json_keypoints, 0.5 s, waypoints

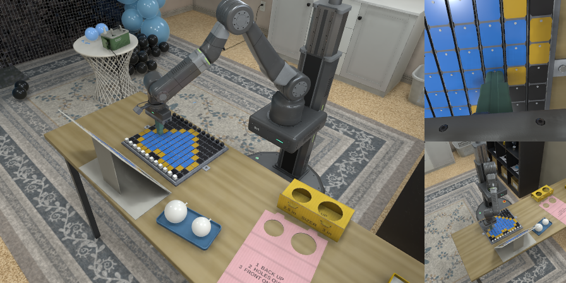R 564 -285 27, 0 -1 -100, 0 -100 1, 0. Base. Camera 1175 572 841, -57 -52 -64, -69 72 2
{"arm": {"points": [563.2, -284.0, 147.3, 563.6, -274.8, 27.2, 563.7, -294.8, 27.3]}, "base": [0.0, 0.0, 0.000]}

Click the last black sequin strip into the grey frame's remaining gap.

{"arm": {"points": [540.0, -266.0, 208.2, 540.0, -236.5, 88.0, 540.2, -296.5, 88.3]}, "base": [0.1, 0.1, 0.000]}
